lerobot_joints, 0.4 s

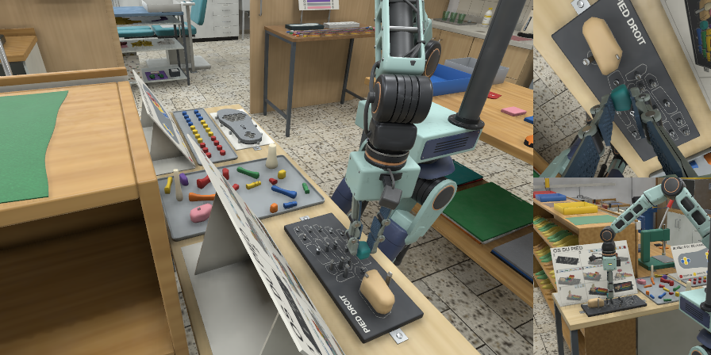R joints -21 39 30 97 -24 51 -12, 405 352 946, -1 -1 -100, 96 -28 0, 24. Torso joints 394. Base. Camera 764 697 1389, -34 -76 -55, -92 39 3
{"j1.pos": -21.3, "j2.pos": 39.5, "j3.pos": 30.0, "j4.pos": 97.3, "j5.pos": -24.4, "j6.pos": 50.5, "j7.pos": -12.0, "grip.pos": 18, "t1.pos": 394.1, "forward.pos": 0.0, "left.pos": 0.0, "turn_left.pos": 0.0}

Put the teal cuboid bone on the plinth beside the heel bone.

{"j1.pos": -22.6, "j2.pos": 40.8, "j3.pos": 29.8, "j4.pos": 96.5, "j5.pos": -24.8, "j6.pos": 49.5, "j7.pos": -11.1, "grip.pos": 0, "t1.pos": 394.1, "forward.pos": 0.0, "left.pos": -0.2, "turn_left.pos": 0.0}
